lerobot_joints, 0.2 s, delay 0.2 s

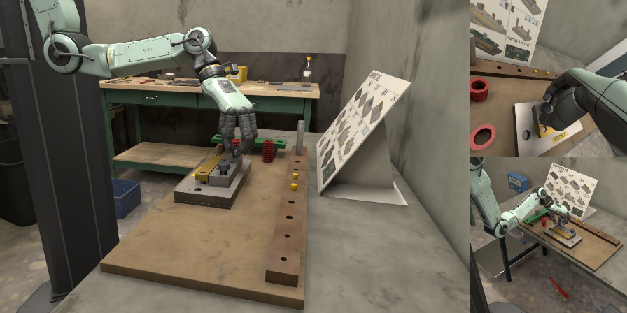R joints -59 6 95 -27 -75 47, 411 405 98, 0 -1 -100, 97 23 0, 31, tips 19 31 148, 31 81 149, 8 81 150, -13 50 75. Torso joints 839. Base. Camera 1065 107 321, -86 39 -33, 41 91 2
{"j1.pos": -59.3, "j2.pos": 5.6, "j3.pos": 94.9, "j4.pos": -27.1, "j5.pos": -74.9, "j6.pos": 47.1, "grip.pos": 27, "thumb_x.pos": 19.2, "thumb_y.pos": 30.6, "thumb_z.pos": 148.3, "index_x.pos": 30.8, "index_y.pos": 80.7, "index_z.pos": 149.4, "middle_x.pos": 7.9, "middle_y.pos": 80.6, "middle_z.pos": 149.5, "ring_x.pos": -13.4, "ring_y.pos": 49.6, "ring_z.pos": 75.2, "t1.pos": 838.8, "forward.pos": 0.0, "left.pos": 0.0, "turn_left.pos": 0.0}

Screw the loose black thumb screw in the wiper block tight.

{"j1.pos": -51.1, "j2.pos": 2.7, "j3.pos": 98.1, "j4.pos": -6.9, "j5.pos": -64.6, "j6.pos": 11.4, "grip.pos": 27, "thumb_x.pos": 19.5, "thumb_y.pos": 30.9, "thumb_z.pos": 148.3, "index_x.pos": 30.8, "index_y.pos": 80.4, "index_z.pos": 149.4, "middle_x.pos": 7.8, "middle_y.pos": 80.7, "middle_z.pos": 149.5, "ring_x.pos": -13.4, "ring_y.pos": 48.8, "ring_z.pos": 78.8, "t1.pos": 838.8, "forward.pos": 0.1, "left.pos": 0.0, "turn_left.pos": 0.0}
